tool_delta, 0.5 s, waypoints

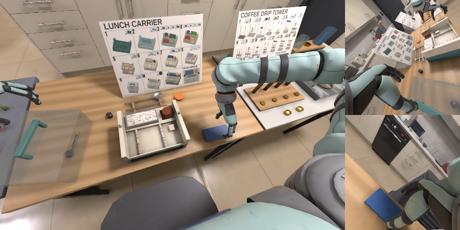R 221 437 217, 0 100 0, 26 0 -97, 67, tips 12 -1 104, 18 79 105, 3 79 105. L -368 298 175, 0 100 0, -52 0 -85, 61, tips 13 -3 104, 18 -76 105, 3 -76 106. Base. Camera 511, 5 86 51, 100 -6 0

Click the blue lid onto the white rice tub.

R501505553501499500490t500505500i500494500m500495500 L500500500500500500499t500500500i500500500m500500500 B500500500
